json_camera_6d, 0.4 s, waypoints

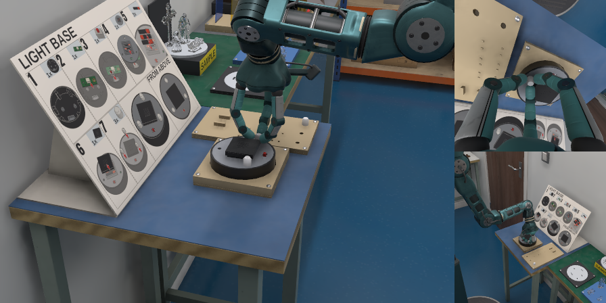R 59 -35 1123, -6 90 43, -39 37 -84, 14, tips 0 -15 152, 14 8 152, -13 8 152. Base. Camera 1424, 0 -86 -51
{"arm": {"position": [0.059, -0.035, 1.123], "rotation": [0.918, 0.215, -0.334, -0.394, 0.374, -0.840], "gripper": 0.014, "thumb": [0.000, -0.015, 0.152], "index": [0.014, 0.008, 0.152], "middle": [-0.013, 0.008, 0.152]}, "base": [0.000, 0.000, 0.000]}

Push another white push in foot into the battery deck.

{"arm": {"position": [0.059, -0.039, 1.119], "rotation": [0.918, 0.210, -0.338, -0.395, 0.390, -0.832], "gripper": 0.016, "thumb": [0.000, -0.016, 0.152], "index": [0.015, 0.008, 0.152], "middle": [-0.014, 0.008, 0.152]}, "base": [0.000, 0.000, 0.000]}
